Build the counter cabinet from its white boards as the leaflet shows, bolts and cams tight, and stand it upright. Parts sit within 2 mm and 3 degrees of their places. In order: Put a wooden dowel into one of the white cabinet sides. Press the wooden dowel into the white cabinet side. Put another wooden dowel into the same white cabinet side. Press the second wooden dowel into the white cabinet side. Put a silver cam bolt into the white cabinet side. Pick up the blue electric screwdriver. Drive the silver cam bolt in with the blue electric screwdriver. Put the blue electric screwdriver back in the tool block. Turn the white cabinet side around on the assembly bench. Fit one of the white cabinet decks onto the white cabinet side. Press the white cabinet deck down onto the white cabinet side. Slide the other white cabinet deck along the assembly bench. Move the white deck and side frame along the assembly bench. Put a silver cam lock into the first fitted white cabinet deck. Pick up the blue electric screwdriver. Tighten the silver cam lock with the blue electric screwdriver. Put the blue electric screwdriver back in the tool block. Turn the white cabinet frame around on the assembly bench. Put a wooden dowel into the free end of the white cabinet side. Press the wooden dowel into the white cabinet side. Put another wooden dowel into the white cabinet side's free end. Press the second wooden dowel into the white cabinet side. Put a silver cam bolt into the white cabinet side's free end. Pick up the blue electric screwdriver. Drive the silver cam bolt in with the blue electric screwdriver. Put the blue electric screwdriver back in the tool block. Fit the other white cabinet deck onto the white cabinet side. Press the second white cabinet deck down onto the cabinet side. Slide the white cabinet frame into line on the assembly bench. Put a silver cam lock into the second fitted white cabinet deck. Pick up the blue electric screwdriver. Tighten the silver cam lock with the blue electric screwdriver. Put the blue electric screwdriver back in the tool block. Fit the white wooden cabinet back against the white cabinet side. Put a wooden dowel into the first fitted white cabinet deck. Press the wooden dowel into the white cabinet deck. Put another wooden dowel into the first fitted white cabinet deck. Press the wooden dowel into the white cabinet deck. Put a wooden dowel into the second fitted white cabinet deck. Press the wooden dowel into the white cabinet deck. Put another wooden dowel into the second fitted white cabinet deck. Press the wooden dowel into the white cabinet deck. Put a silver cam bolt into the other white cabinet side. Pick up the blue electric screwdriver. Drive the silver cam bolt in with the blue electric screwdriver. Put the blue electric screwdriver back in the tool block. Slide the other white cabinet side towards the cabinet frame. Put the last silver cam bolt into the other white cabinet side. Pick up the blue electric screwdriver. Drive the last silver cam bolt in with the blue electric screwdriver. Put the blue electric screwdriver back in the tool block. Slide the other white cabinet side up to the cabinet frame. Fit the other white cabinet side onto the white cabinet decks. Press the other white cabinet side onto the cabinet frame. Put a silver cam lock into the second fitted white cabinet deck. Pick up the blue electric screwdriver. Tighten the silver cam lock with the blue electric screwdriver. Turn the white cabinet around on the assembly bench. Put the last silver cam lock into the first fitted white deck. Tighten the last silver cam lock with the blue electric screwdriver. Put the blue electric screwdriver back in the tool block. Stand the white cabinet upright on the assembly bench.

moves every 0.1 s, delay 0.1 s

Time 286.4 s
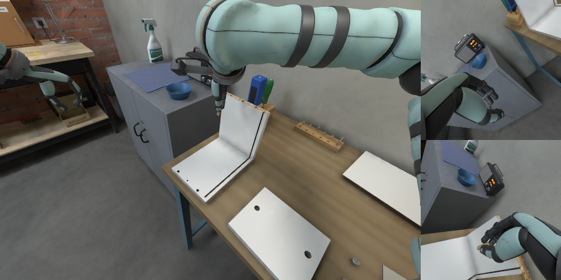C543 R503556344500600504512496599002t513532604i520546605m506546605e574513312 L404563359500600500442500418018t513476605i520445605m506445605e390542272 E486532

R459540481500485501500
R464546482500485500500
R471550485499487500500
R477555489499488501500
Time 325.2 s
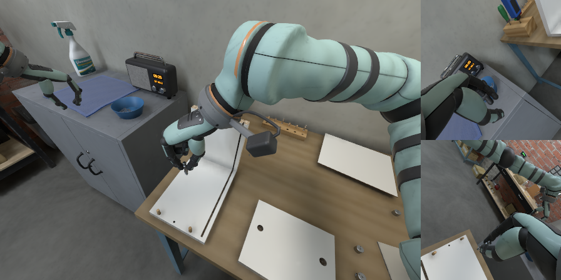C543 R489563300500600500400500498000t513532604i514547605m505537556e582533316 L404562358500600500442500418018t513476605i520445605m506445605e390541272 E486532

R487558489500482500500
R491556492500485501500t502503499i500496498
R496547494500489501500
R499535497500493500500
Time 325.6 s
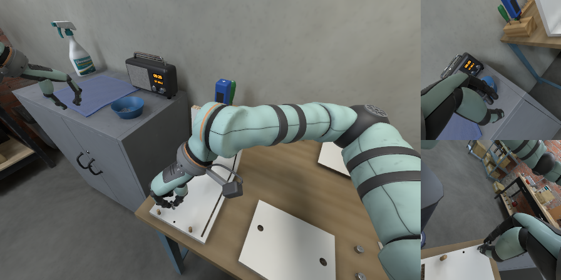C543 R483588296500600500404500473000t514531604i514547605m505537556e576552319 L404562358500600500442500418018t513476605i520445605m506445605e390541272 E486532

R500518498500496500500
hold
R501499499
hold
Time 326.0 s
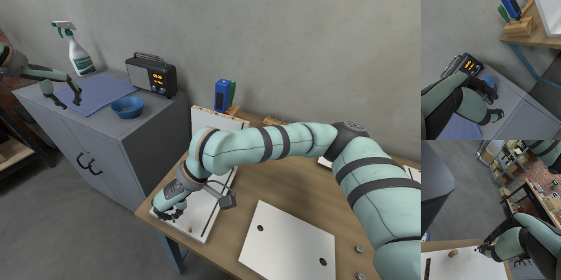C543 R483595295500600500405500468000t514531604i514546605m505537556e575556319 L404562358500600500442500418018t513476605i520445605m506445605e390541272 E486532

hold
Rt499504499i500497499
hold
R501499500
hold
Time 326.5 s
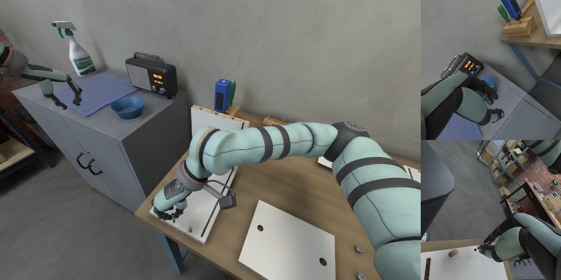C543 R483595296500600500405500468000t513531604i514546605m505537556e575556319 L404562358500600500442500418018t513476605i520445605m506445605e390541272 E486532

hold
R501498499
hold
R501500499
R500503499
R500504499
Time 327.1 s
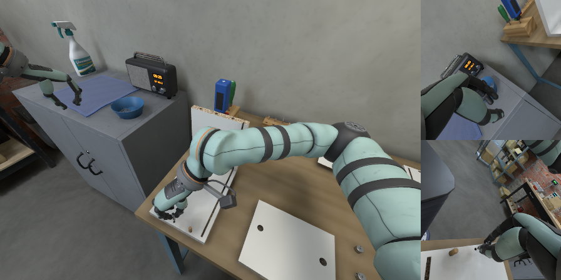C543 R483596296500600500405500468000t513531604i514547605m505537556e576557319 L404562358500600500442500418018t513476605i520445605m506445605e390541272 E486532

R500502499
R501502499
R501502499
R501502499
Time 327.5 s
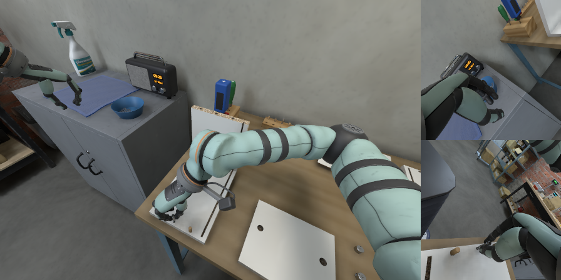C543 R483598296500600500405500468000t513531604i514547605m505537556e576558319 L404562358500600500442500418018t513476605i520445605m506445605e390541272 E486532

hold
R500500499500504500500
R500499499500510500500
R501499499500515500500
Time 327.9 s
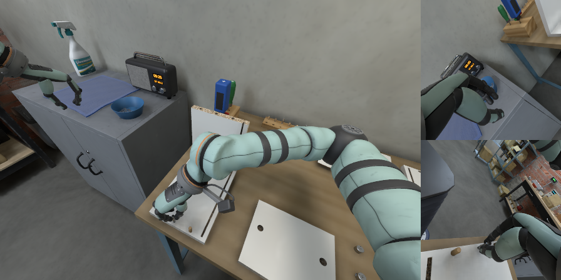C543 R483598296500600500403500474000t513531604i514547605m505537556e576558319 L404562358500600500442500418018t513476605i520445605m506445605e390541272 E486532

R501499499500518501500
R501499499501518501500
R501499499501518500500
R501499499500518500500
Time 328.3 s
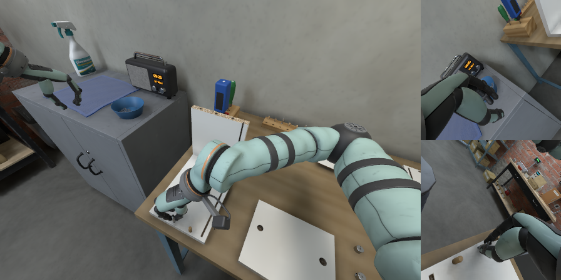C543 R483598296500600500400500502000t513531604i514547605m505537556e576556319 L404562358500600500442500418018t513476605i520445605m506445605e390541272 E486532

R500499499500518500500
R501498498500514500500
R501498499500507500500
R501499499
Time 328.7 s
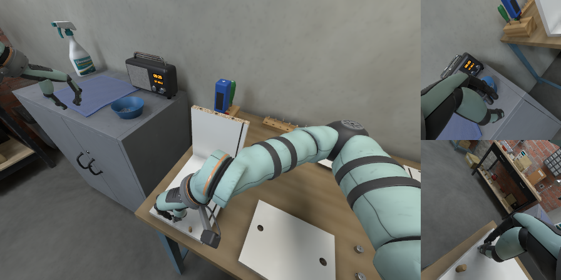C543 R483598296500600500402500521000t513531604i514547605m505537556e575556319 L404562358500600500442500418018t513476605i520445605m506445605e390541272 E486532

hold
hold
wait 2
R501500498
hold
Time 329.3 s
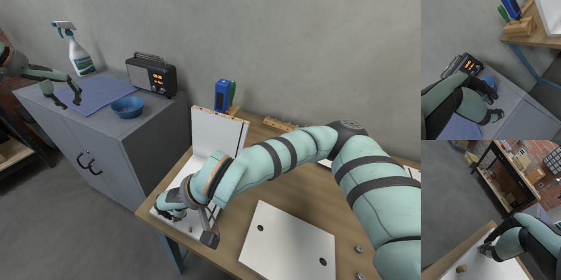C543 R483598296500600500402500521000t513531604i514547605m505537556e574556319 L404562358500600500442500418018t513476605i520445605m506445605e390541272 E486532

hold
hold
Rt500502500i500498500
Rt501500500i500499500
Rt500499500i500501500
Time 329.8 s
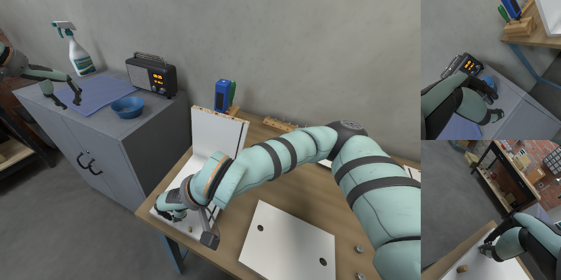C543 R483598295500600500402500521000t513531604i513547605m505537556e574556319 L404562358500600500442500418018t513476605i520445605m506445605e390541272 E486532

Rt500498500i500502500
Rt500497500i500502500
Rt500497500i500503500
Rt500496500i499504500
Rm500500502
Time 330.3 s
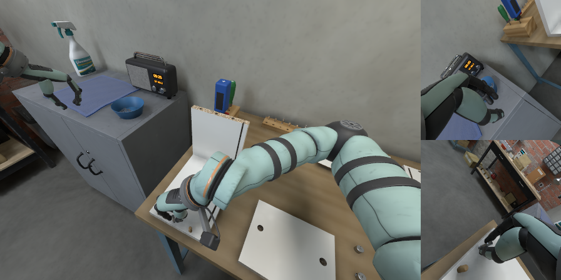C543 R483599295500600500402500521003t513528604i514550605m505537556e574556319 L404562358500600500442500418018t513476605i520445605m506445605e390541272 E486532

Rt500497500i499503500
Ri500502500
Rt500498500i500502500m500500502
hold
R501496499m500500502
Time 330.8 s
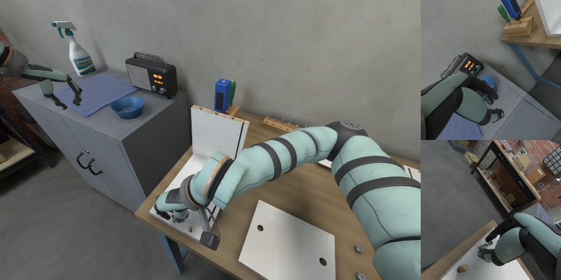C543 R483599295500600500402500521009t512525604i513554605m505537559e574556319 L404562358500600500442500418018t513476605i520445605m506445605e390541272 E486532

R501492499m500500502
R500489499
R501487499m500500502
R501489499
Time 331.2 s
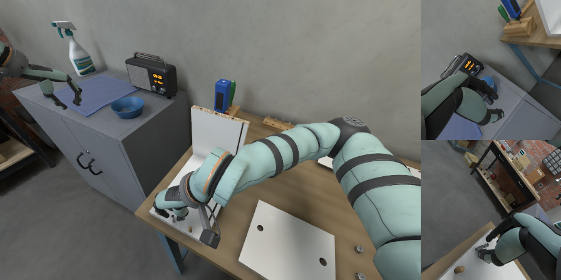C543 R483595296500600500402500521009t512524604i513555605m505537561e574552320 L404562358500600500442500418018t513476605i520445605m506445605e390541272 E486532

hold
hold
hold
R501491499
R501485499
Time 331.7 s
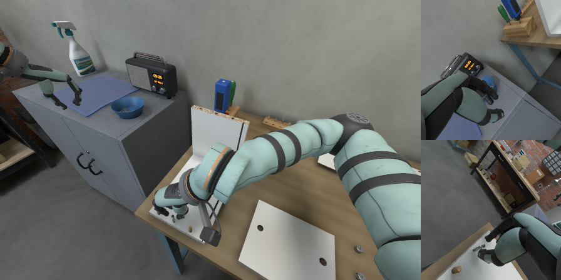C543 R483593295500600500402500521009t512524604i513555605m505537562e574550320 L404562358500600500442500418018t513476605i520445605m506445605e390541272 E486532

R500488499
hold
hold
R501499499
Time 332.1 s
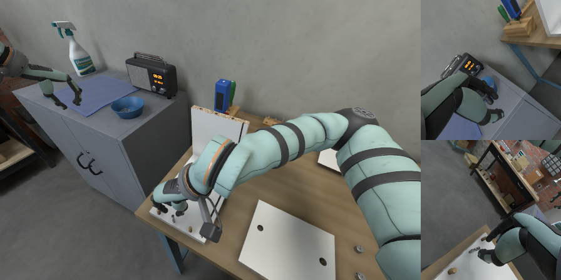C543 R483590295500600500402500521009t512524604i513555605m505537562e574548320 L404562358500600500442500418018t513476605i520445605m506445605e390541272 E486532

hold
Rt500496501i500505501m500499504
Rt500486502i500516502m499502517
Rt500474501i501525501m498521536
Rt500470499i503527499m497541538
Rt501477497i503520497m499550526
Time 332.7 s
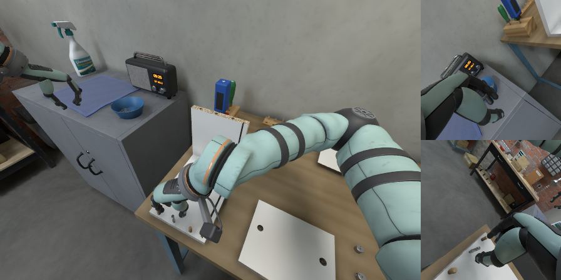C543 R483590295500600500402500521039t512508606i513573607m504544588e574548320 L404562358500600500442500418018t513476605i520445605m506445605e390541272 E486532

Ri504512497m500532509
Rm501519501
hold
Rm500505500
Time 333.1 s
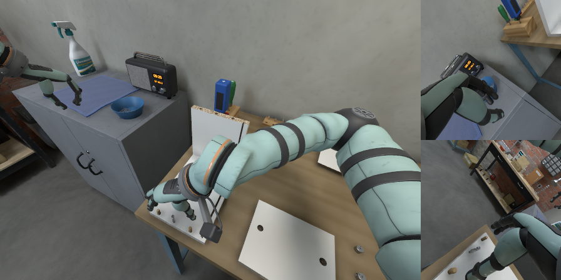C543 R483590295500600500402500521081t513490603i517589604m503586605e574548320 L404562358500600500442500418018t513476605i520445605m506445605e390541272 E486532

R501497500t499507501i500493501m500497500
R503487505500501500500t500510501i500491501m500492499
R505474512500502500500i500491501m500495500
R508463521500503500500t500505500m500495500
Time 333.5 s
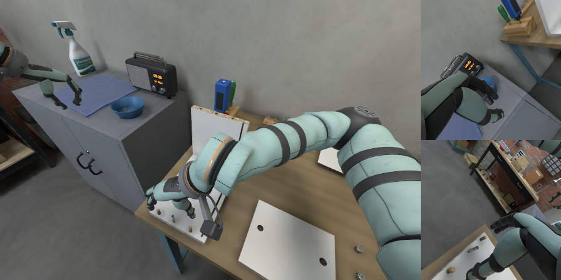C543 R484586297500600500402500522073t513497604i517582605m504583605e576544319 L404562358500600500442500418018t513476605i520445605m506445605e390541272 E486532

R511456528500503500500t500503500i500497500m500498500
R513454533500503500500t499500500i500499500m500496500
R514455537500503500500e515484492
R515457539500503500500t500499500
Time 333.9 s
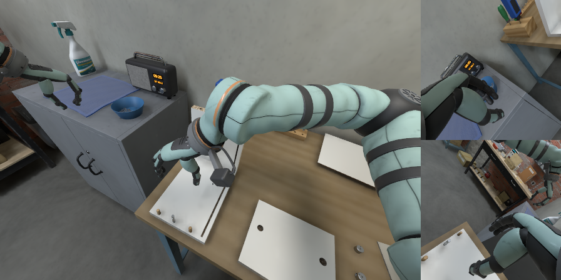C543 R488568311500600500404500527066t513500604i517578605m504580605e584534315 L404562358500600500442500418018t513476605i520445605m506445605e390542272 E486532

R516460541501503500500
R516463542501503500500
R516466544500504499500
R517469546501504500500
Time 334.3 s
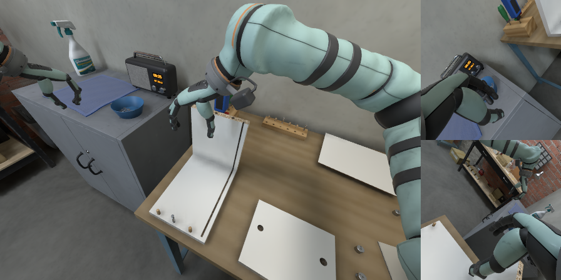C543 R495551329500600500405500531067t513500604i517579605m504579605e587528313 L404562358500600500442500418018t513476605i520445605m506445605e390541271 E486532

R518473548501503500500
R518478550501504500500
R519484552501504500500
R519491553501504499500
